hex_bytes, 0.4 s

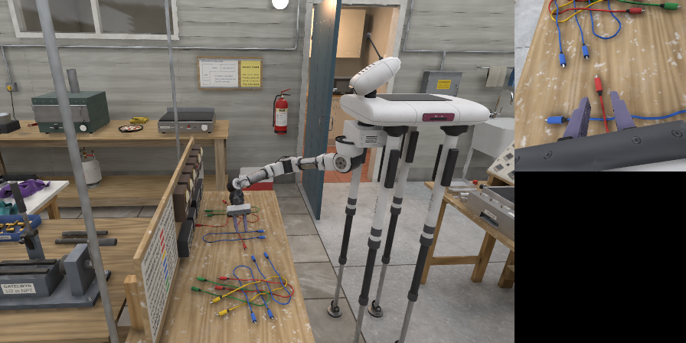R -64 822 1288, 17 75 -63, -96 0 -27, 32. Base. Camera 889, 0 37 93, 100 -1 0

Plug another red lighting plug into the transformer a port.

8437E49698127F97FCB4D800800800
